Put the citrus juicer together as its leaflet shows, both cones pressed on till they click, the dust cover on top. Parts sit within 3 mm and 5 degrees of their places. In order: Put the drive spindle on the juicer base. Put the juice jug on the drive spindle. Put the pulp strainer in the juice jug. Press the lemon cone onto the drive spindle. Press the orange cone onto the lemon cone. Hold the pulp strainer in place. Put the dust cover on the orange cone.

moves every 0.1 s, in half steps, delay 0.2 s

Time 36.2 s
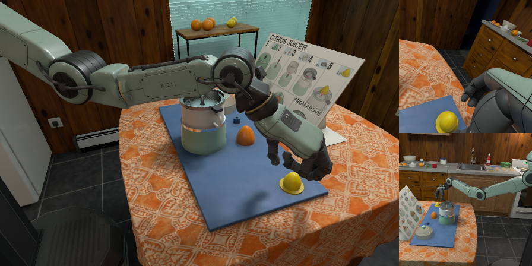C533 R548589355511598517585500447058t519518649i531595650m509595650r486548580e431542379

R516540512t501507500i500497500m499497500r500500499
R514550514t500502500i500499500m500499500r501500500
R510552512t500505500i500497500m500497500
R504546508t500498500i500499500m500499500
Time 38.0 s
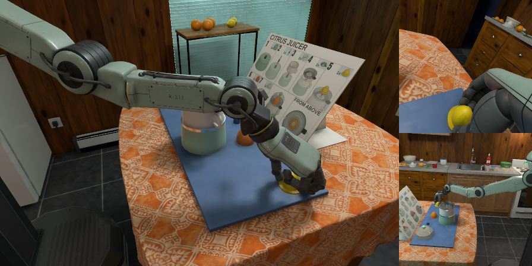C533 R551604359511598517585500447040t520526649i531583650m508586650r486548580e434537380

Rt500509498i500498499m500496499r500500499
Rt501513498i499496499m500494499r500500496
Rt500510498m500495499
R500496500t501511498i499495499m500493498r500500496
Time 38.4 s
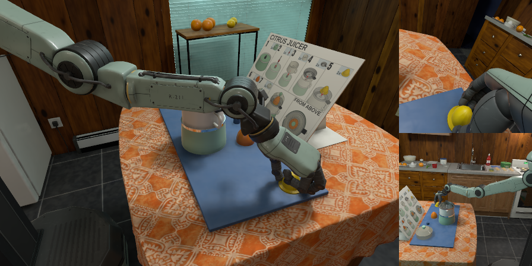C533 R551604359511598517585500447038t520527649i531581650m508586650r486548579e434537380

R500474500t501512498i499494499m500492498r500500497
R500448502i499494498r500500497
R496420504500498500500t501514497r500501497
R490406510t501516497i499493498m499491497r500501497
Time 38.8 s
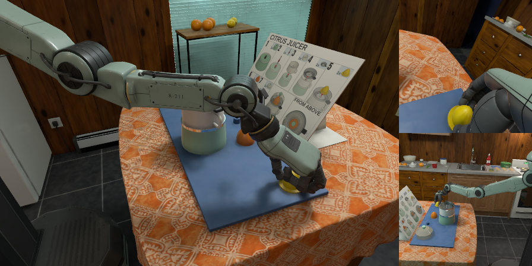C533 R551600359511598517585500447037t519527649i530581650m508586650r486548574e433538380

R481402519500496500500t502518496i499492498m499490496r500501497
R473406527500492502500r500501497
R463414535502490502500
R453426545502488502500t501517496r500501498
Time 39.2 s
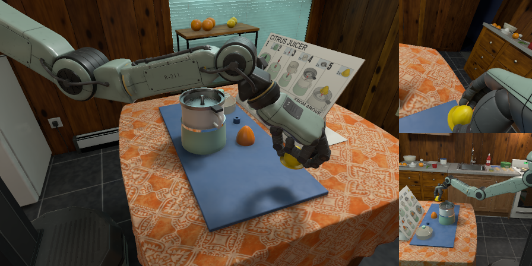C533 R549582361512598517586499448037t519528649i530580650m508586650r486549571e431541381

R444436556500486502500
R434448566500484502500
R424462574502482502500
R416474581502480504500
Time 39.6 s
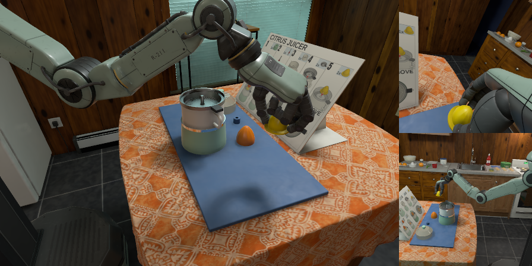C533 R539565370510598518590498456037t520528648i530580650m508586650r486551568e428548385

R414482583502478504500
R413484585502476504500
R413486585500478504500
R414486583500478504500
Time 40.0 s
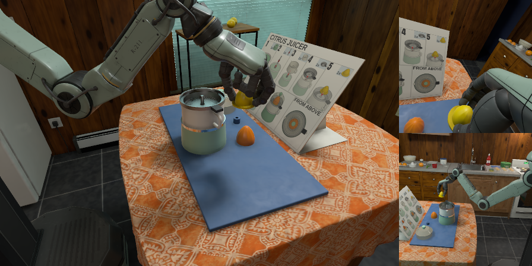C533 R521558387508598519595498469036t519528648i530581650m508586650r486551568e420558391

R420488576502480504500
R440502558502486504500
R465520535502490502500
R486520514
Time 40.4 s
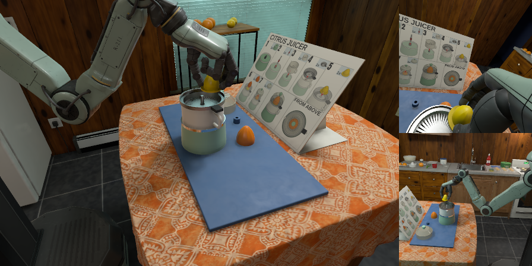C533 R500555407505598520599499485036t519528648i530581650m508586650r486551568e411566398

R496508504
R500500502
hold
hold
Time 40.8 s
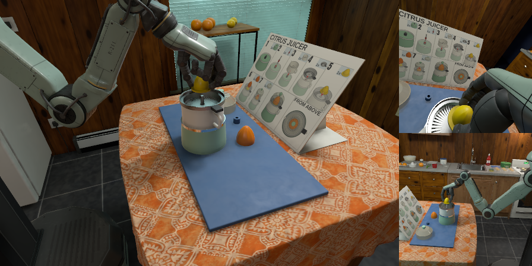C533 R497558409503598521599499488036t519528648i530581650m508586650r486551568e409568399

R500514500
R500530502
R500532502
R500526500
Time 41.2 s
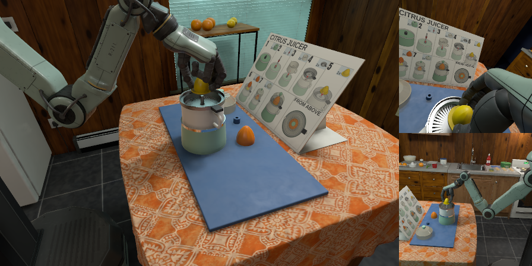C533 R497560410503598521599500488036t519528648i530581650m508586650r486551568e408569399

R500522500
R500522500
R500522500
R500520500
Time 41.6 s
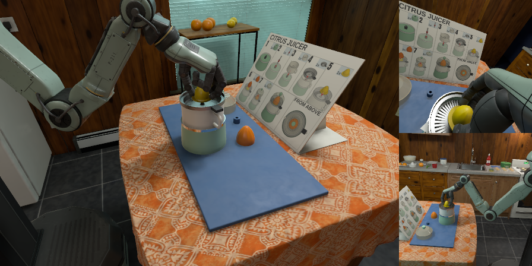C533 R497567410503598521599500488036t519528648i530581650m508586650r486551568e403572399

R500512500
R500504500
Rm500488496r500501500
hold
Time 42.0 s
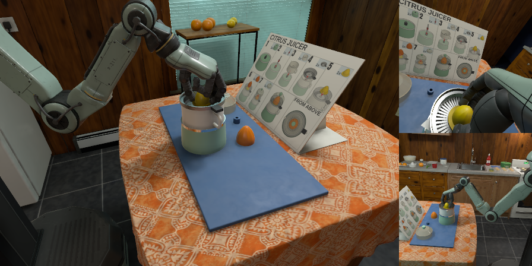C533 R497569410503598521599500488036t519528648i530581650m508586650r486551568e402573399

R498502500
R498510502
R498520502
R498528502
R496534502
R498536504t501518496m500490497
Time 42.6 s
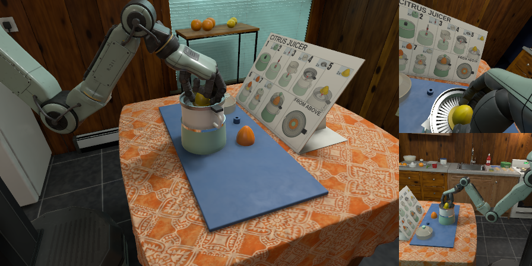C533 R497570410504598521599498488037t520528648i530580650m508586650r486552568e401574399

hold
R498524502
R500512500
R502502500
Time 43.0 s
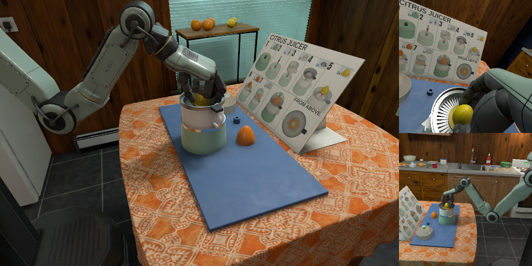C533 R497570410505598521599497488037t520528648i531581650m508587649r486552568e400574399

R500492500
R498484500
R500478500
R500484500
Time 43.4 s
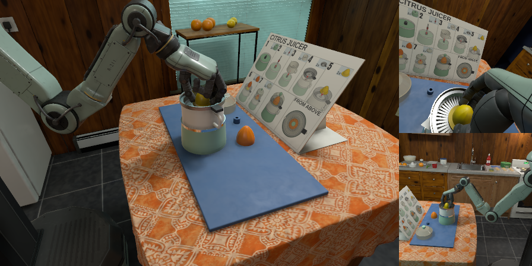C533 R497570410503598521599499488037t519529648i531581650m508587650r486552568e402573399

hold
hold
R498504500
R498510500
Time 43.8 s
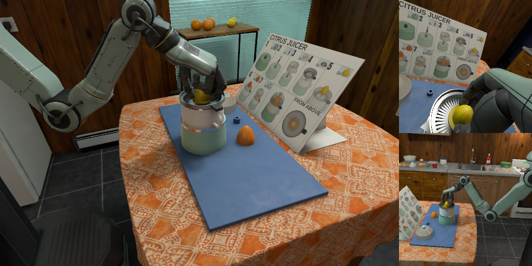C533 R497567410503598521599499488037t519529648i531581650m508587650r486552568e403572399

R500512500t503517496i499492498
R500512500
hold
hold
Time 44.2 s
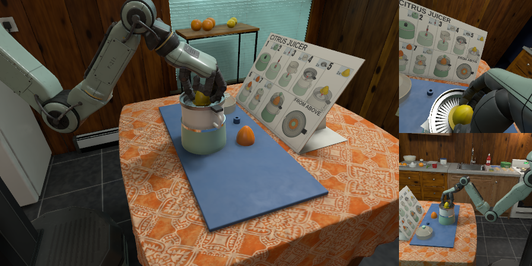C533 R497569410503598521599499488037t519529648i531581650m508587650r486552568e402573399

hold
R498502500t501509499i499496500m500495499
Rt499500500i500499500m500499500
Rt500499500i500501500m500501500
hold
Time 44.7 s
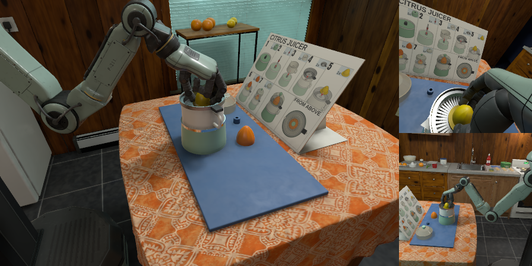C533 R497570410503598521599499488037t519528648i531581650m508588650r486552568e401573399

Rt501499500i500501500m500502500
Ri500501500m500502500
Rt500495500i500505500m500505500r500500501
Rt500492500i500511500m500508500r500498505
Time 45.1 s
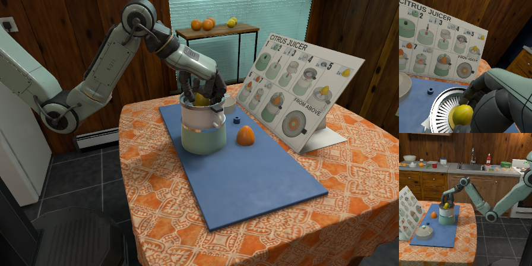C533 R497570410503598521599500488041t519526648i531583650m508589650r486552568e401573399

Rt500491500i500511500m500507500r500497508
Rm500506500r500497508
Rr500499506
R502500500m500504500r500500504
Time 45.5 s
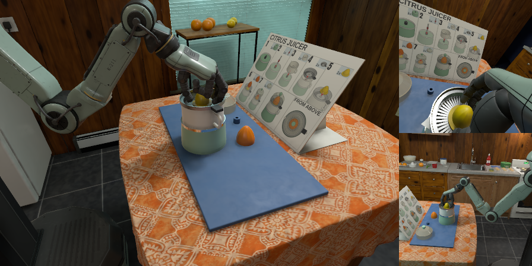C533 R497570410503598521599500488057t519518648i531594650m508595650r486549574e401573399

R502488500
R502466500m500504500
R516448496502492500500m500502500
R542442491504480502500m500498500
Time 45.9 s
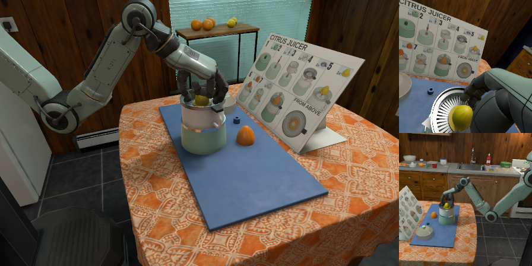C533 R497569410503598521599499488061t519516648i531595650m508598650r486548579e402573399

R562456484506470502500m500496500
R571480482508466500500
R571498482508466500500
R565504482508468500500
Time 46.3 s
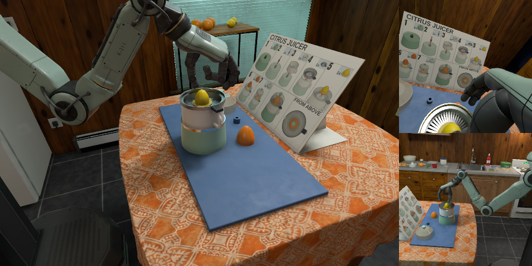C533 R507558408498597524600501505061t519516648i531595650m508597650r486548579e417560393

R558512484508474500500
R554520486506478500500
R552522488506478500500
R546528491506478498500
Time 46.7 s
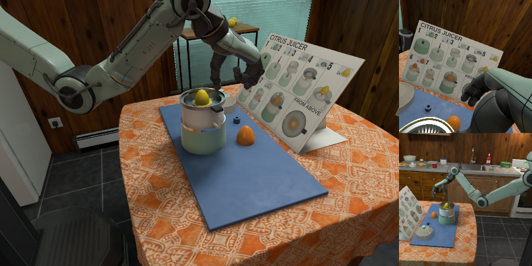C533 R519559405491596528597501526060t519516648i531595650m508596650r486549579e425552388

R538546491504482498500
R534560491504486500500
R526572493504490500500
R518584495502494498500
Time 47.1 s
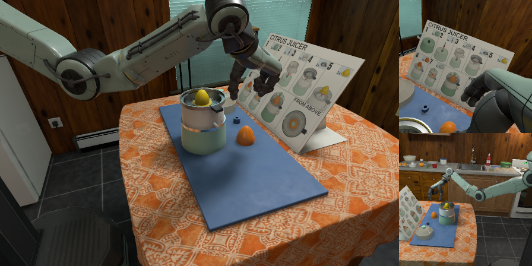C533 R530567402485594529590501543060t519516648i531595650m508596650r486549579e433539383

R508582498
R502566500
R500544500
R500518500
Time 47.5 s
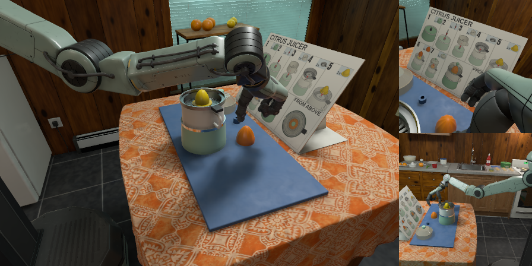C533 R533582402483594530588500547060t519516648i531595650m508596650r486549579e434537383

hold
hold
R498520514t500497500i500504500m500503500
R497542528t500496500
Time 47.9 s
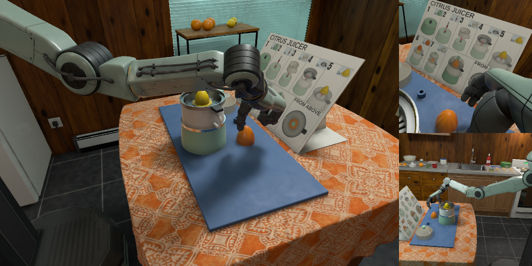C533 R533588401484594530588500547060t519516648i531595650m508596650r486549579e434538383

R495556528m500503500
R493556522
R490550516
R492538512
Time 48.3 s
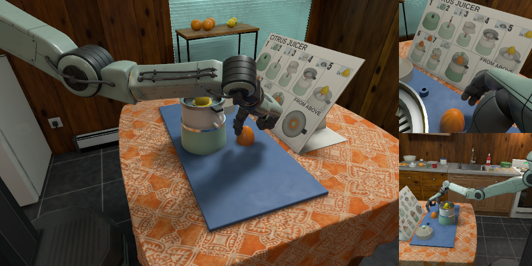C533 R532597406484594530588500547067t519513648i531599650m508599650r486549579e432541386

R496520508
hold
R500500500
hold
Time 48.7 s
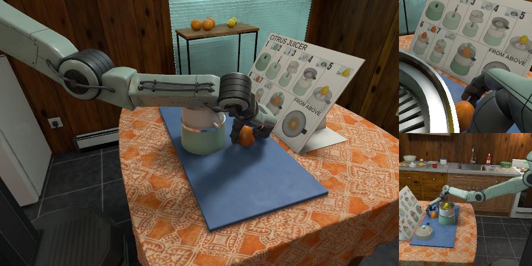C533 R531604409484594530588500547068t519513648i531599650m508599650r486549579e431543387

Rt501503500i500498500m500498500
Rt501506500i500495500m500495500
Rt500506500
Rt500505500i500495500m500495500
Rt500504500i500495500m500495500
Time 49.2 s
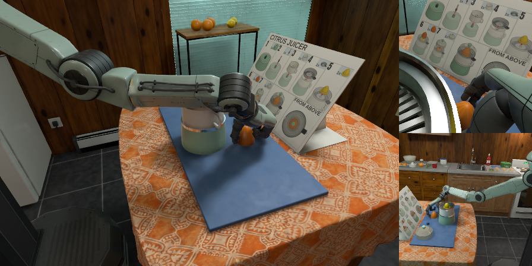C533 R531604409484594530588500547061t520516648i531596650m508597650r486549579e431543387

Ri500495500m500495500
Rt500499500i500495500m500495500
Rt500501500i500499500m500499500
Rt501514499i499494499m500495499r500500499
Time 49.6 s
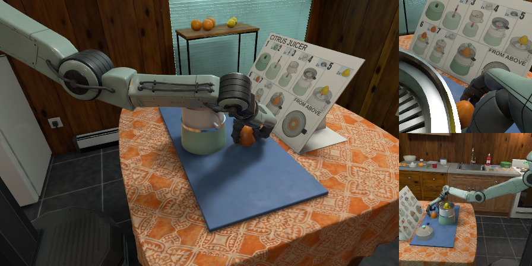C533 R531604409484594530588500547053t520519648i531591650m508592650r486549579e431543387

Rt502528495i499489498m499490497r500500496
R500496500t503536491i498484496m499485495
R500472500t502534491r500500496
R500442500t503535491i498481496m500483495r500500497
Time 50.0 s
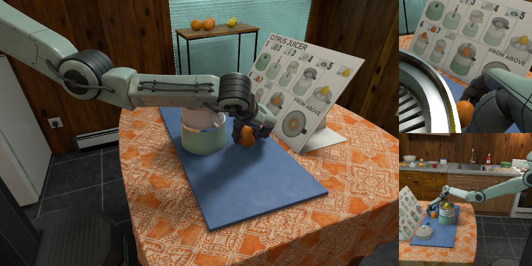C533 R531604409484594530588500547050t520522649i531590650m508590650r486549577e431543387

R500410500r500501497
R498386500r500501497
R500374502r500501497
R498374502
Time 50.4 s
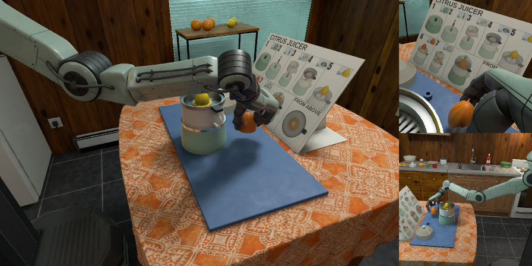C533 R531588409485594530589499546049t519522649i531589650m508590649r486549573e431544387

R484380500500504502500r500501497
R470392501500510502500
R458424501500514502500
R446462502500518502500r500501499
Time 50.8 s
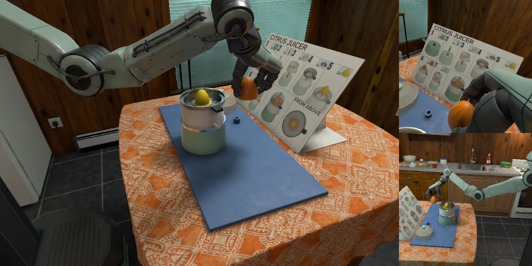C533 R528559409486594530590499543049t519522649i531589650m508590649r486551569e433541387

R440484502502520502500
R440486502502520502500
R436488500500522502500
R428490502500526502500
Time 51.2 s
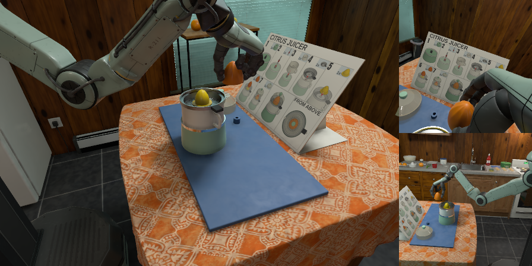C533 R516552409492594533596499528049t519522649i531589650m508590649r486551568e425552388

R422492502500528502500
R434506502500522504500
R456522501500514504500
R480522501
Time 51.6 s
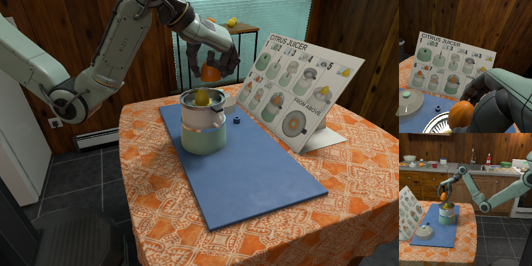C533 R502551409498594534599498510049t519522649i531589650m508590649r486551568e417561390

R494510500500502502500
hold
hold
R498518500
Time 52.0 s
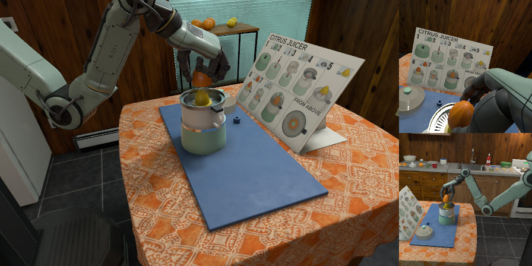C533 R498554409499594534600500505049t519522649i531589650m508590649r486551568e411566392

R498536500
R498544500
R498544500
R500538500
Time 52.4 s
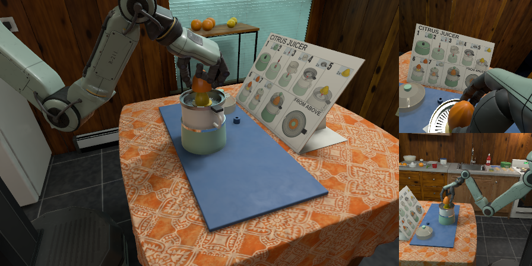C533 R497559409498594534600500505049t519522649i531589650m508590649r486551568e409567392

R500528500
R500520500
R500518500
R500512500
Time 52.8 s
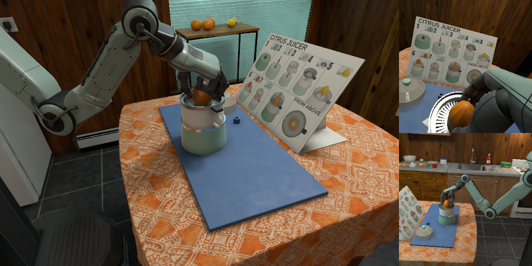C533 R497567409498594534600500505049t519522649i531589650m508590649r486551568e404571393

hold
hold
hold
R500512502
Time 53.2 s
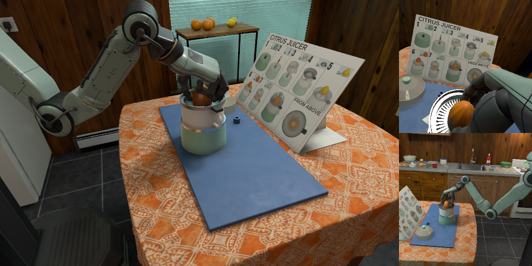C533 R497568409498594534600500505049t520522649i531589650m508590649r486551568e403572393

R498522502
R498530504
R498536506
R498536506
R500534504
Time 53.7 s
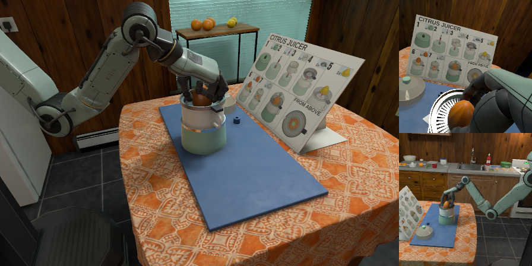C533 R497569409499594534600499505049t521521649i531589650m508589649r486551568e402572393

R502522502
R502510502
R502500500
R502492498
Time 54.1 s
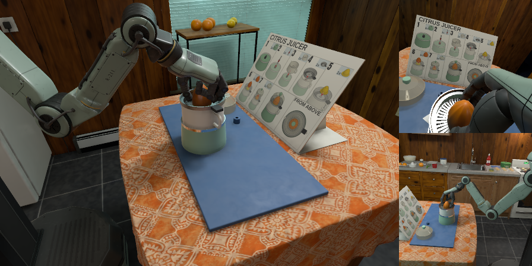C533 R497569409499594534600499506049t522521649i531589650m508589649r486551568e403572393

R500484500
R500480500
R500486500
hold
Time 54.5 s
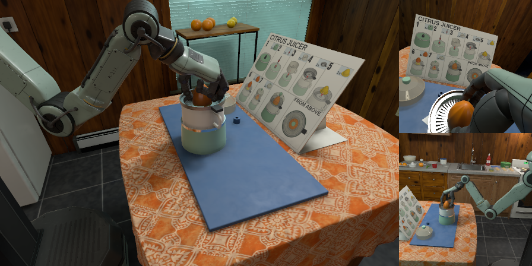C533 R497567409498594534600500505049t520521649i531589650m508589649r486551568e404571393

hold
R500504500
R500512500
R500514500
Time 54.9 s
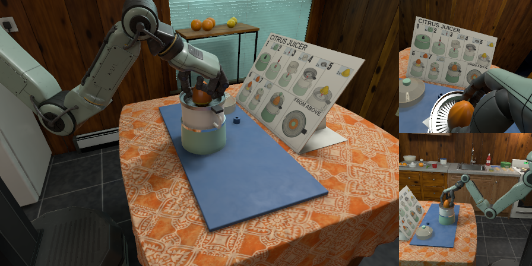C533 R497566409498594534600500505049t520521649i531589650m508589649r486551568e405571393

R500512500t504535490m499483495
R500508500
hold
hold
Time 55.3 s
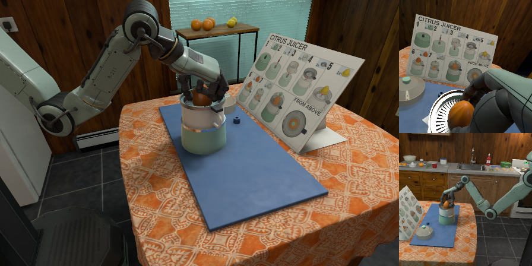C533 R497569409498594534600500505049t520521649i531589650m508589649r486551568e403572393

hold
Rt501518497i499490499m500492498
Rt499500500i500499500m500499500
Rt500499500i500501500m500501500
hold
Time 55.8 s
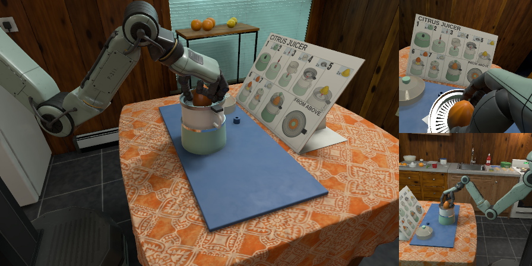C533 R497569409498594534600500505050t522520649i531590650m507590649r486551568e403572393

Rt500501500i500501500m500501500
Rt500500499i500501500m500501500
Rt500496500i500505500m500505500r500500501
Rt499492500i500509500m500510500r500498505
Rt498492500i500508500r500499506
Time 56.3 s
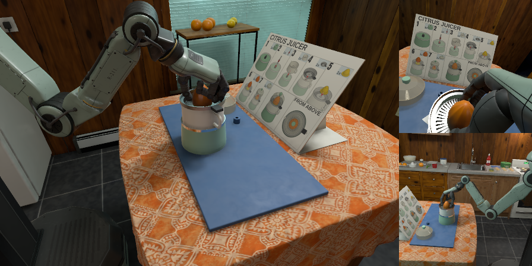C533 R497569409498594534600500505054t522519648i531592650m508592649r486551568e403572393

Rt498496500i500504500r500499506
Rt498499500m501505501r500499506
Ri500499500r500499505
Rt499500500m501505501r500499504
